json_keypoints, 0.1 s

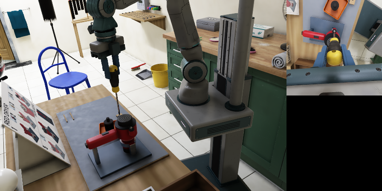R 456 181 334, 0 -1 -100, -85 -52 0, 31. Base. Camera 514 949 647, -18 -86 -48, -96 25 -9
{"arm": {"points": [456.0, 181.9, 454.2, 478.0, 194.3, 334.2, 434.4, 167.7, 334.3]}, "base": [0.0, 0.0, 0.000]}

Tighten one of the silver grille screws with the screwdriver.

{"arm": {"points": [456.6, 181.7, 454.1, 466.7, 199.6, 334.1, 447.7, 162.5, 334.2]}}
